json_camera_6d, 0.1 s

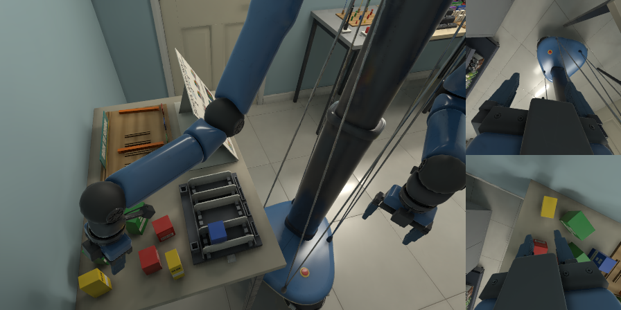R -286 246 601, -25 72 64, -76 -56 34, 43. L 399 183 662, -3 66 75, -76 -51 41, 94. Base. Camera 762, 3 -65 -76
{"right": {"position": [-0.286, 0.246, 0.601], "rotation": [-0.604, 0.404, -0.687, -0.758, -0.558, 0.338], "gripper": 0.043}, "left": {"position": [0.399, 0.183, 0.662], "rotation": [-0.650, 0.562, -0.511, -0.759, -0.505, 0.411], "gripper": 0.094}, "base": [0.000, 0.000, 0.000]}

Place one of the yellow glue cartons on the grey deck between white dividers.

{"right": {"position": [-0.323, 0.259, 0.588], "rotation": [-0.710, 0.256, -0.656, -0.640, -0.622, 0.450], "gripper": 0.043}, "left": {"position": [0.399, 0.183, 0.662], "rotation": [-0.650, 0.562, -0.511, -0.759, -0.505, 0.411], "gripper": 0.094}, "base": [0.000, 0.000, 0.000]}
